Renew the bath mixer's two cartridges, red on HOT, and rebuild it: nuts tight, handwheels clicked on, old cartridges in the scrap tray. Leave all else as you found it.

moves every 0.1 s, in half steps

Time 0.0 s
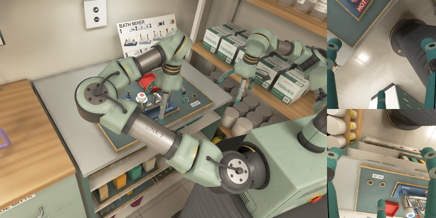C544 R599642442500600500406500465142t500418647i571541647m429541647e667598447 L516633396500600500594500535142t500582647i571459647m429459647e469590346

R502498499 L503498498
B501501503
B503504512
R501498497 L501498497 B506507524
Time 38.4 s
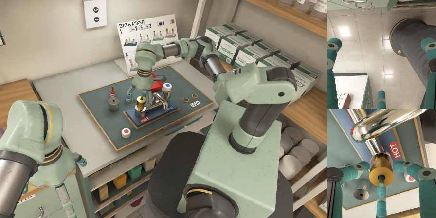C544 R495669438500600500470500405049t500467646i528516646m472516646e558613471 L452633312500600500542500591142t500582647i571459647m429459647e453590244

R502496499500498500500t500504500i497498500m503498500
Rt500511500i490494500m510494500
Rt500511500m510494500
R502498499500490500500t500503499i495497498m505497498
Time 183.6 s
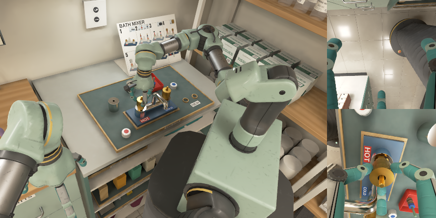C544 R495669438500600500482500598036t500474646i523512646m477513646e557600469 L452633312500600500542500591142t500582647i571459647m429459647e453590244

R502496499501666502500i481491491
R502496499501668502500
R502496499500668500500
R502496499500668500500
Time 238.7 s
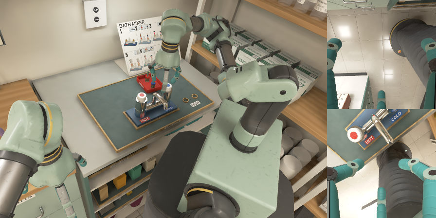C544 R515630424501600499586499448069t500457646i537522647m463522647e566589468 L452633312500600500542500591142t500582647i571459647m429459647e453589244

hold
hold
hold
hold
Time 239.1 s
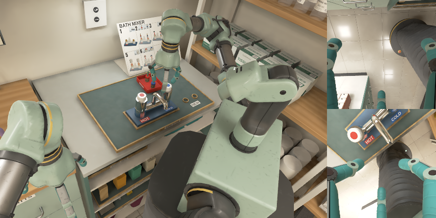C544 R515630424501600499586499448069t500457646i537522647m463522647e566589468 L452633312500600500542500591142t500582647i571459647m429459647e453589244

done
